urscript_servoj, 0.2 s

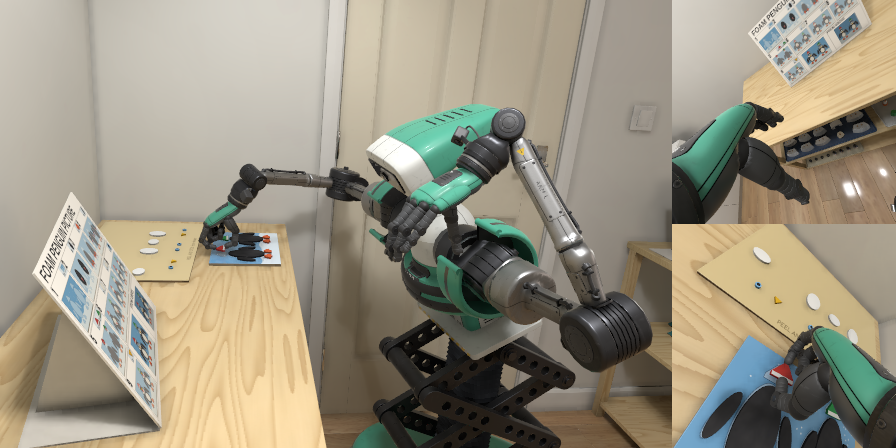R joints 105 84 -73 111 74 -75 39, 564 -388 20, -11 2 -99, 98 -18 -11, 10, tips 17 30 106, 17 65 107, 6 45 65, -10 42 58, -22 41 53. L joints 158 90 -65 125 110 -115 40, 339 330 273, 1 0 -100, -100 1 -1, 96, tips 15 12 123, 21 -106 124, 4 -106 125, -13 -107 122, -28 -104 102. Torso joints 67. Base. Camera 759 1073 561, -32 -90 -29, -95 32 7
servoj([1.8316, 1.4724, -1.2676, 1.9437, 1.2872, -1.3015, 0.6770]) # right
rq_move(228) # right
set_thumb([0.017, 0.030, 0.106]) # right
set_index([0.017, 0.065, 0.107]) # right
set_middle([0.006, 0.045, 0.065]) # right
set_ring([-0.010, 0.042, 0.058]) # right
set_little([-0.022, 0.041, 0.053]) # right
servoj([2.7557, 1.5674, -1.1425, 2.1886, 1.9185, -2.0103, 0.6963]) # left
rq_move(0) # left
set_thumb([0.015, 0.012, 0.123]) # left
set_index([0.021, -0.106, 0.124]) # left
set_middle([0.004, -0.106, 0.125]) # left
set_ring([-0.013, -0.107, 0.122]) # left
set_little([-0.028, -0.104, 0.102]) # left
set_torso([0.067])
set_base([0.000, 0.000, 0.0000])

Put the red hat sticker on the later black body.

servoj([1.8159, 1.4722, -1.2753, 1.9464, 1.2762, -1.2885, 0.6811]) # right
rq_move(238) # right
set_thumb([0.017, 0.032, 0.106]) # right
set_index([0.017, 0.063, 0.107]) # right
set_middle([0.007, 0.044, 0.066]) # right
set_ring([-0.010, 0.041, 0.059]) # right
set_little([-0.021, 0.040, 0.054]) # right
set_base([0.000, 0.000, -0.0002])
